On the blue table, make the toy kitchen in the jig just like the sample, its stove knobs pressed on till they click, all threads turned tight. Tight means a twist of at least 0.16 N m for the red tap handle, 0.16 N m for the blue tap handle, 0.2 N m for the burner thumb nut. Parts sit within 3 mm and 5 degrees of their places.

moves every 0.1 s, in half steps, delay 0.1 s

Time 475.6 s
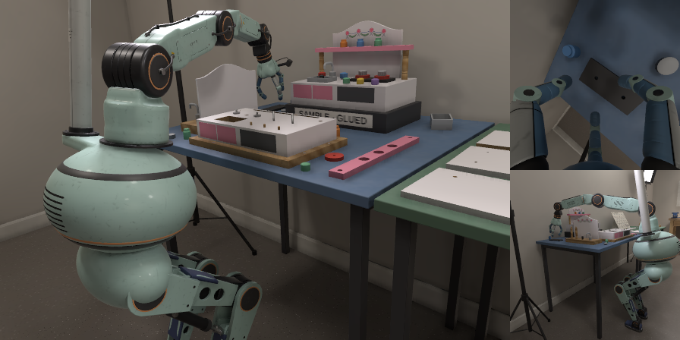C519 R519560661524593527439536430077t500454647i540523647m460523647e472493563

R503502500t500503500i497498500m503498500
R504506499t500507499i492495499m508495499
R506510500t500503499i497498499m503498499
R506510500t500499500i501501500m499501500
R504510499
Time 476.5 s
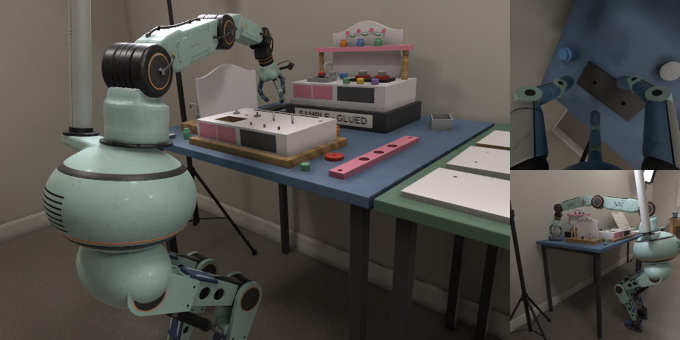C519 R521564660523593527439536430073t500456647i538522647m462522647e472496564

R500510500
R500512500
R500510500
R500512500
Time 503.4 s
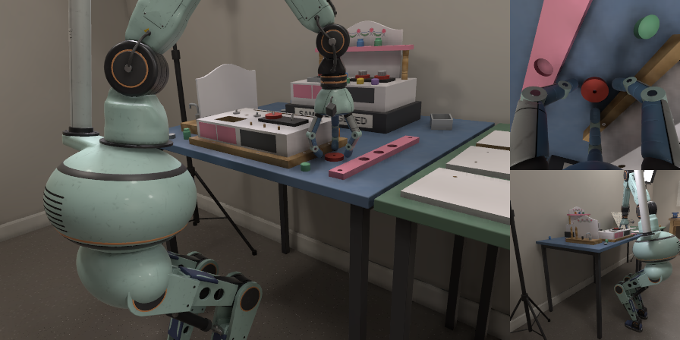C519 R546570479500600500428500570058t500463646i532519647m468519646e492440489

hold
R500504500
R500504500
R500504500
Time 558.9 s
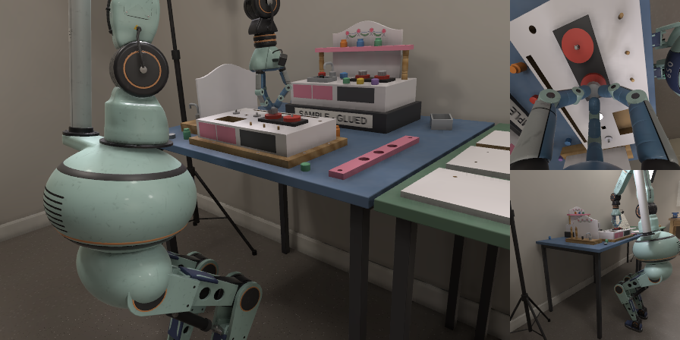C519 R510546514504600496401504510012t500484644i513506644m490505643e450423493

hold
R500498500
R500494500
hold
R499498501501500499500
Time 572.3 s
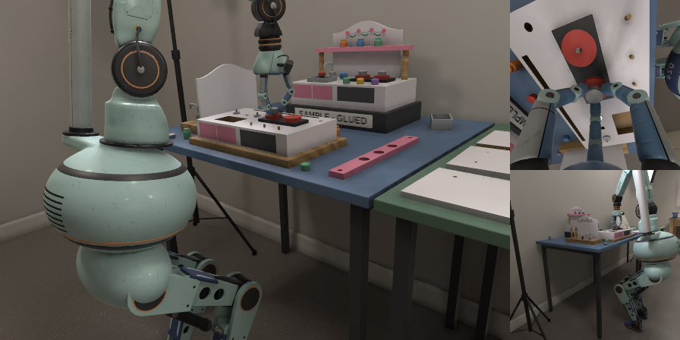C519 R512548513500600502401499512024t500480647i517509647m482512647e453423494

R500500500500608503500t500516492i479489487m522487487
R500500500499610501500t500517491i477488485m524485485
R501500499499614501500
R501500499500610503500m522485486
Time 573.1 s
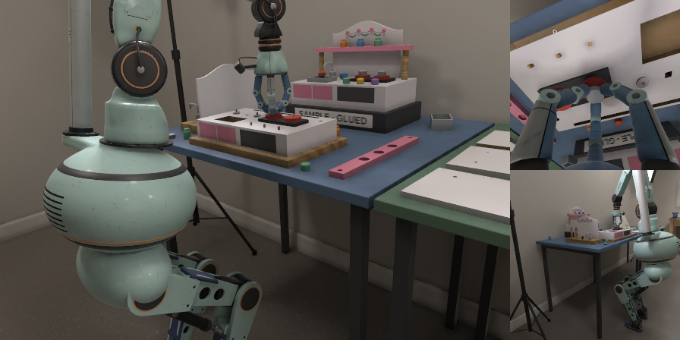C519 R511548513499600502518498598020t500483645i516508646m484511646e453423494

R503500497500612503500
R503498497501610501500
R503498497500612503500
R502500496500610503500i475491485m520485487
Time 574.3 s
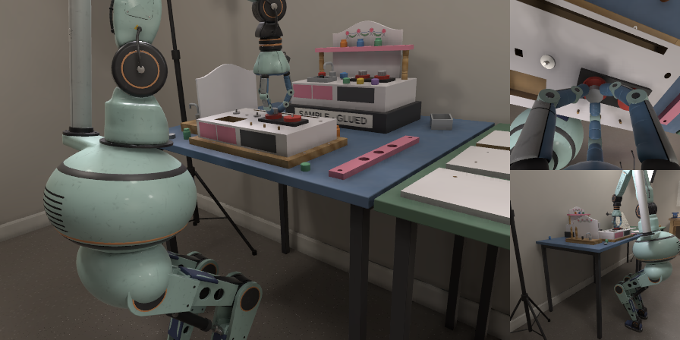C519 R512548513499600502543502410020t500481646i516507646m484509645e453423494

R499500499500612503500
R499498499500614503500
R499500499500610503500
R499500499499608501500
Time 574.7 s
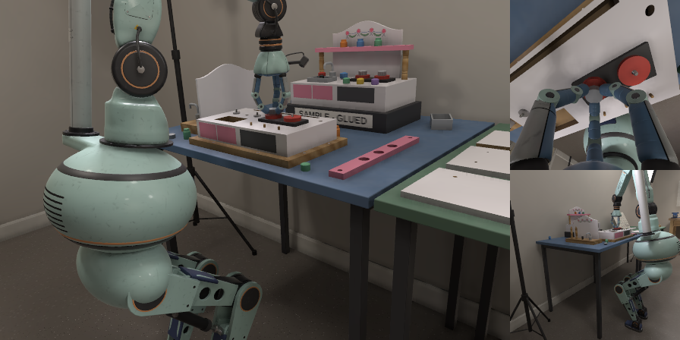C519 R512548513499600502462501408020t500481646i515508646m483509646e453423494

R499498499499592501500
R500498500500570500500
R500500500500538500500
Ri477491486m523488486
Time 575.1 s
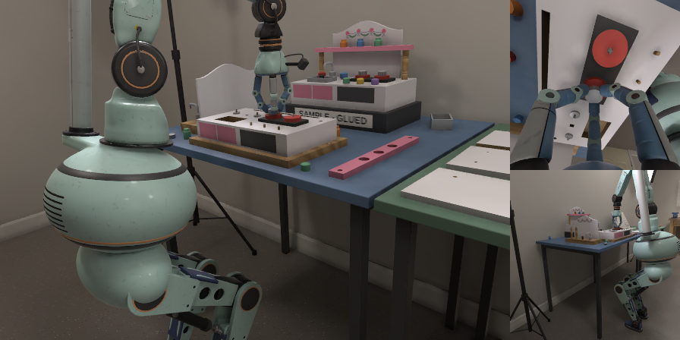C519 R512548513499600502412500453020t500481646i514508646m483508646e453423494

hold
hold
R500498500500494500500t500509496i488495494m512494494
R500498500500484500500t500499500i500499500m500499500
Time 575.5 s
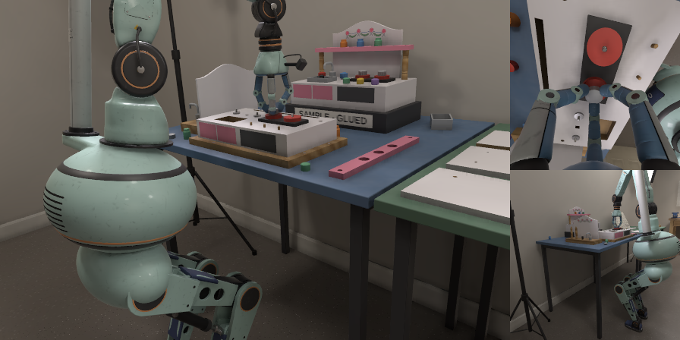C519 R512548513499600502409500458020t500481646i514508646m483509646e453423494

R500500500500462500500t500498500i502501500m498501500
R499500501501436499500t500496500i504502500m497502500
R500500500500412497500t500497500
R500500500500400497500
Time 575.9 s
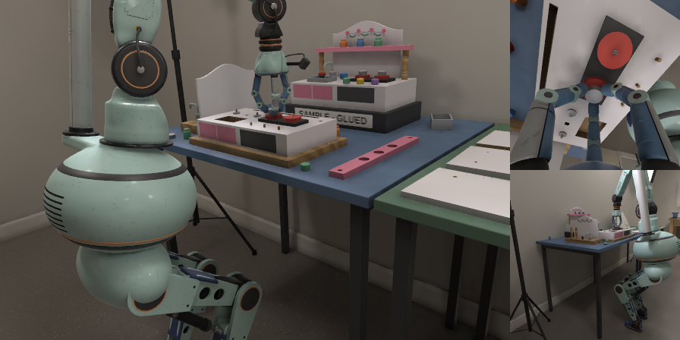C519 R512548513499600502425501434026t500478646i516510646m480509646e453423494

R500500500501392499500i503501500m499501500
R500500500501394499500t500499500i503501500m500502500
R500500500500394497500m500502500
R500500500500390497500i502501500
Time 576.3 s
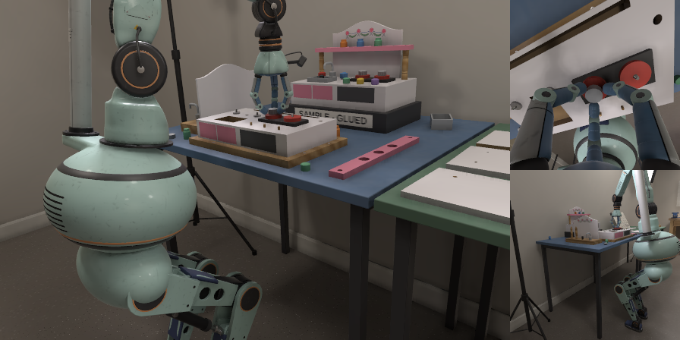C519 R512548513499600502493502400031t500477646i519511646m478511646e453423494

R500500500500390497500t500499500
R500500500500394497500
R500500500500392497500
R500500500500392500500
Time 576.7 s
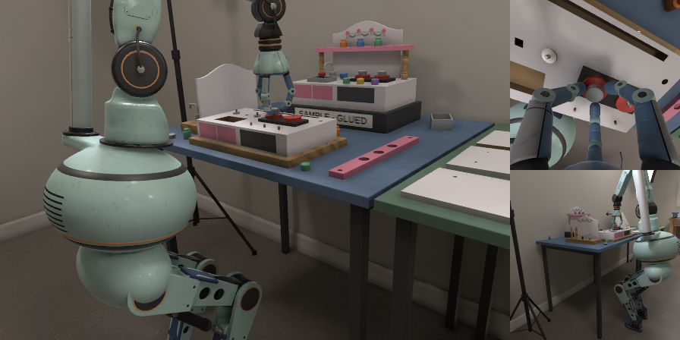C519 R512548513500600502569501427033t500475646i521512646m479512646e453423494

R500500500500392500500
R500500500500392497500
R500500500500390497500
R500500500500390497500
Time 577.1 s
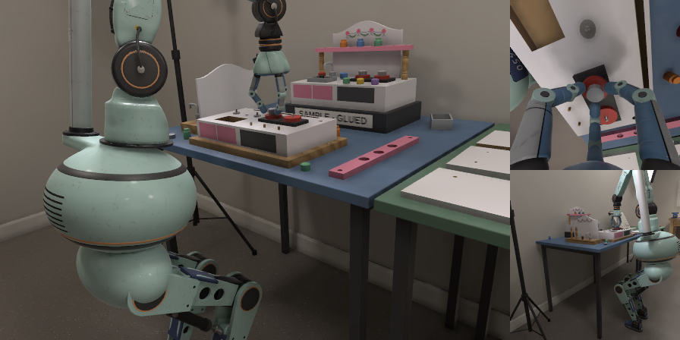C519 R512548513500600502600500500033t500475646i521512646m479512646e453423494

R500500500501394499500
R500498500501392499500
R500498500500392497500
R500500500499392499500
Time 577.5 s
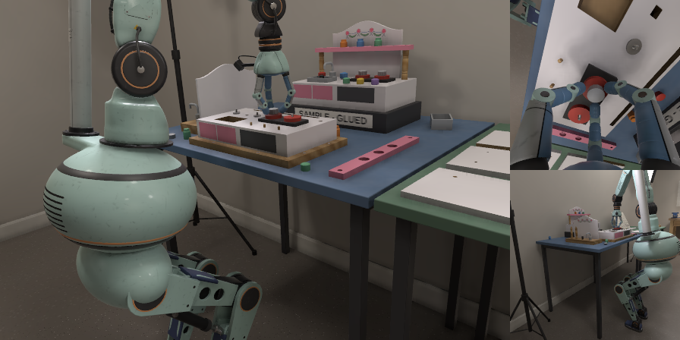C519 R512548513499600502567499574033t500475646i521512646m479512646e453423494

R500500500499392499500
R500500500500394497500
R500500500500394497500
R500500500500392497500
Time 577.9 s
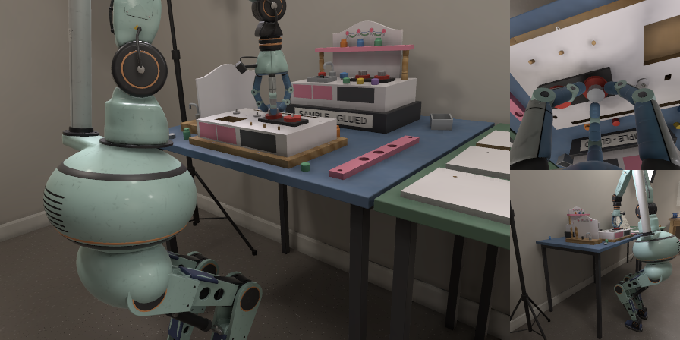C519 R512548513499600502492498600033t500475646i521512646m479512646e453423494

R500500500501392499500
R500500500501392499500
R500500500500390497500
R500500500500396497500
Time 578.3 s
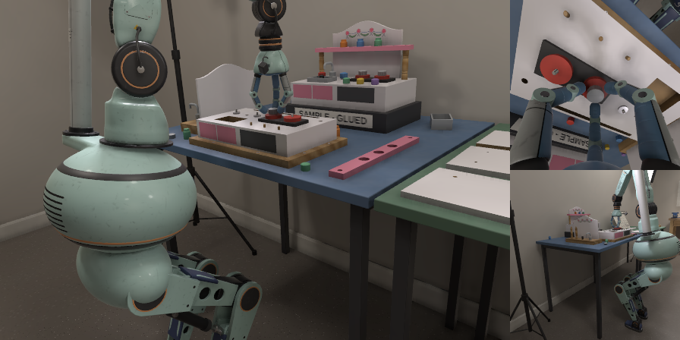C519 R512548513499600502422498562033t500475646i521512646m479512646e453423494

R500500500500410497500
R500500500499430499500
R500500500500460500500
hold
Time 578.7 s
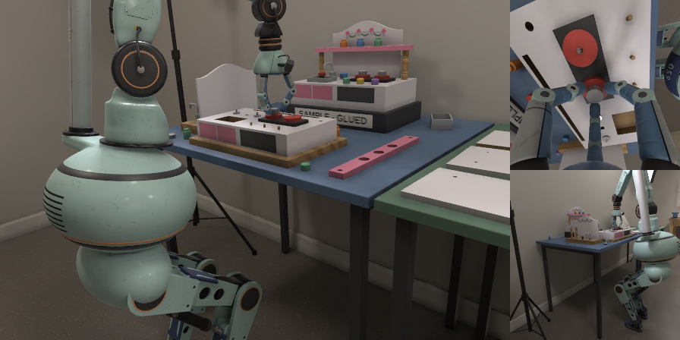C519 R512548513499600501400499500033t500475646i521512646m479512646e453423494

hold
hold
R500500500500506500500t500503500i497498500m504498500
R500500500500514500500
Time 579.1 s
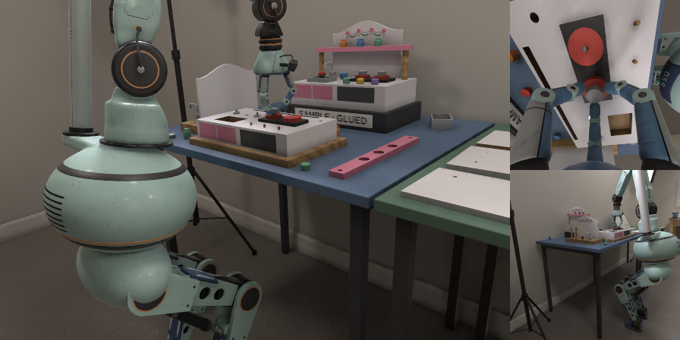C519 R512548513499600502400499494033t500475646i521512646m479512646e453423494

R500500500500532500500t500503500m504498500
R500500500500550500500t500503501i497498501m504497500
R500500500499576501500t500503501i497498501m500499500
R500500500500598503500t500504500i496498500m499500499
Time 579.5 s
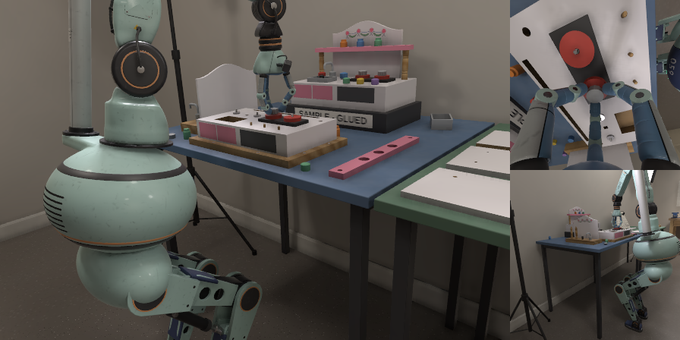C519 R512548513500600502402499518026t500479646i518510646m482511647e453423494

R500500500500606503500t500505500
R500500500500608503500t500501499m502499499
R500500500499608501500t500507497i489494495m512493496
R500500500499610501500t500514492i479490488m520488490
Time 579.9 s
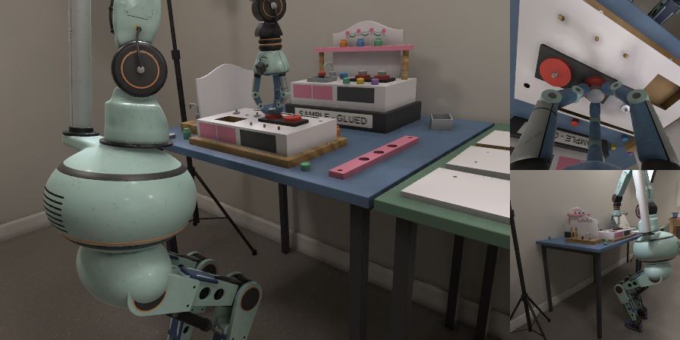C519 R512548513499600502442498582024t500482647i518509647m481511646e453423494

R500500500500608503500t500519490i473487483m524485485
R501500499500612503500
R501500499500612503500t500517491
R501500501500610503500i474489484m521485486
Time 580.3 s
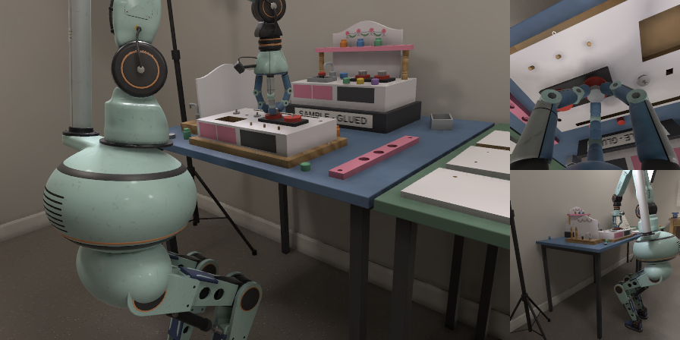C519 R512548513499600502522499598020t500484646i517508647m484511646e453423494

R503500500499608501500
R501500499499608501500i473489483
R501500499501608501500
R503500497501610501500
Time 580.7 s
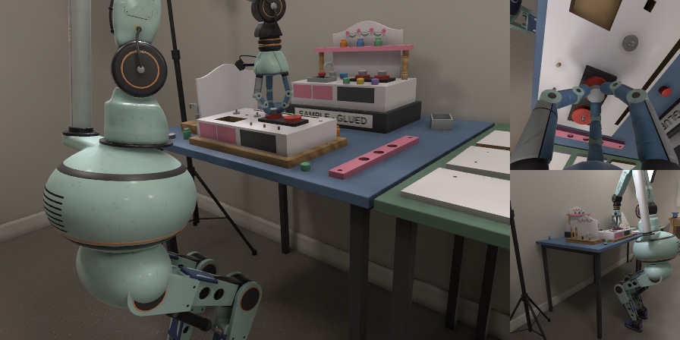C519 R511548513499600501587500550020t500484646i517507647m485510646e453423494

R503500497499612501500
R503500497499610501500i473490484
R503500497500610503500
R503500497500610503500
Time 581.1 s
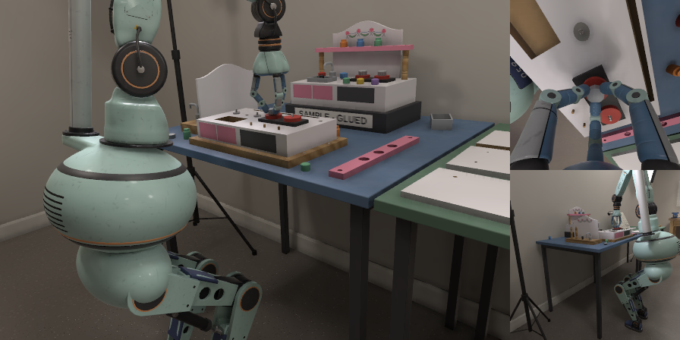C519 R512548513499600502595501469020t500483646i517507646m485510645e453423494

R502500496499610501500
R500500497499610501500
R500500497500610503500
R500500497500612503500
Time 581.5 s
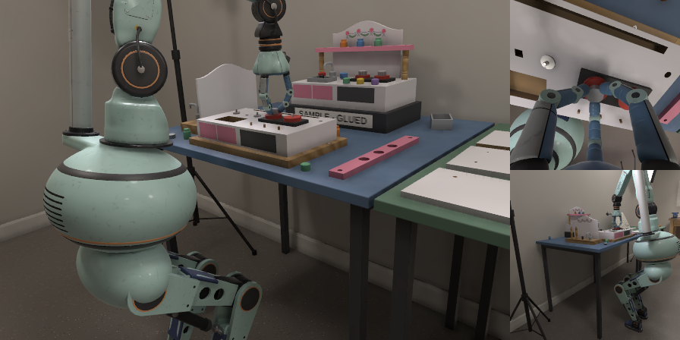C519 R512548513499600502542502409020t500482646i517507646m484509645e453423494

R500500497499610501500
R500500497499608501500
R500500497500608503500
R500500497500608503500
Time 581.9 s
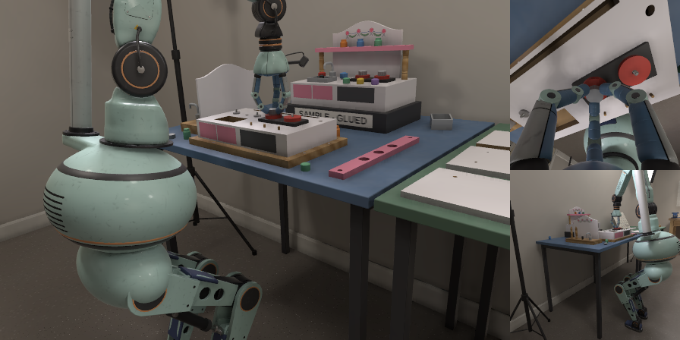C519 R512548513499600502462501408020t500482646i516507646m483508646e453423494

R499500499499592501500
R499500499499570501500
R499500499500540500500
hold
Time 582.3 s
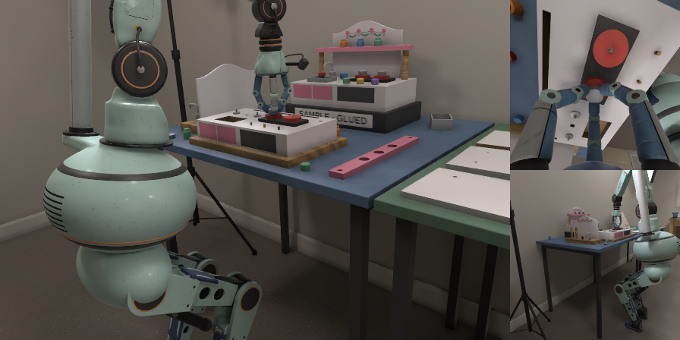C519 R512548513499600502412500453020t500482646i515508646m483508646e453423494

R499498499500502500500
hold
Rt501514493i481492490m518491490
R499500499500494500500t500505498i493497497m507497497
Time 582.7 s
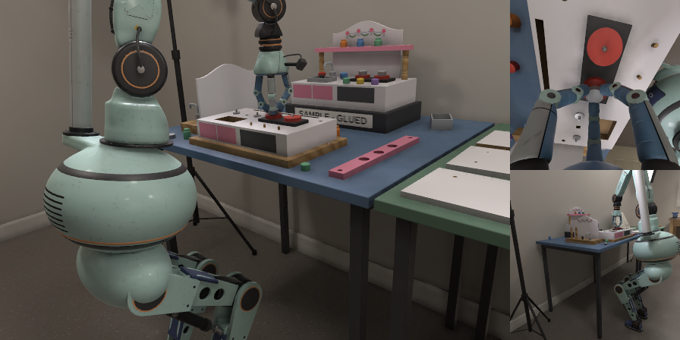C519 R512548513500600502409500458020t500482646i515508646m482508646e453423494

R499500499500484500500t500499500i501500500m499500500
R499500499500460500500t500497500i503502500m498501500
R500500500500434500500t500496500i504502500m497503500
R500500500500412497500
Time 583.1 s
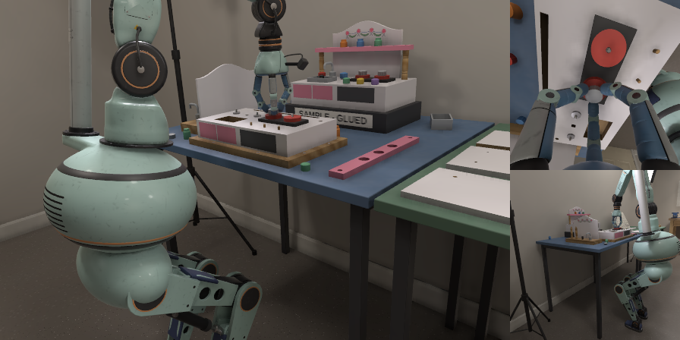C519 R512548513499600502416501446024t500479647i517509646m480508646e453423494

R500500500500400497500
R500500500500394497500t500499500i502502500m500501500
R500500500501392499500t500499500
R500500500501390499500
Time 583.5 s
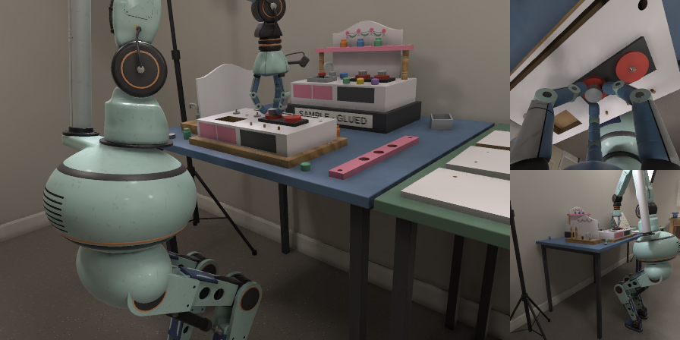C519 R512548513500600502473501404030t500477646i520510646m478511646e453423494

R500500500500392497500i501501500m500501500
R500500500500392497500
R500500500500392497500
R500500500500392497500t500499500
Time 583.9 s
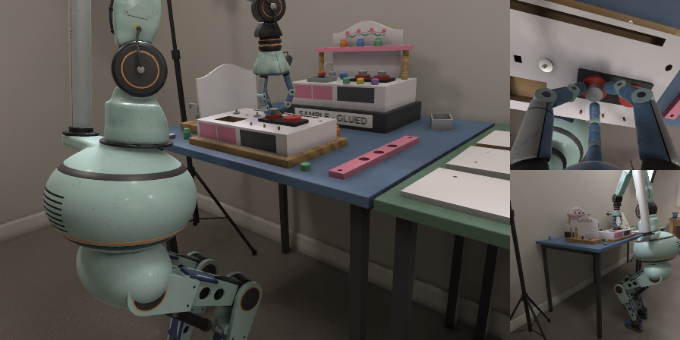C519 R512548513500600502553502415032t500476646i521512646m479512646e453423494

R500500500499392499500
R500500500500394500500
R501500501501392499500
R500500500501390499500
